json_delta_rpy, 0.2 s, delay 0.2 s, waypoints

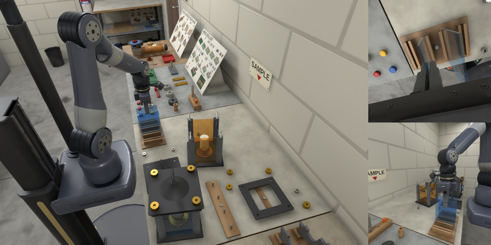R 276 269 981, 0 1 -100, 0 -100 -1, 4. Base. Camera 257 -685 1652, 16 76 -63, 97 -24 -5

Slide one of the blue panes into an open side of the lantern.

{"arm": {"position": {"x": 0.0, "y": 0.0, "z": 20.0}, "rotation": {"roll": -0.6, "pitch": 0.0, "yaw": 0.0}, "grip": 0.00}, "base": {"forward": 0.4, "left": -0.6, "turn_left": 0.0}}
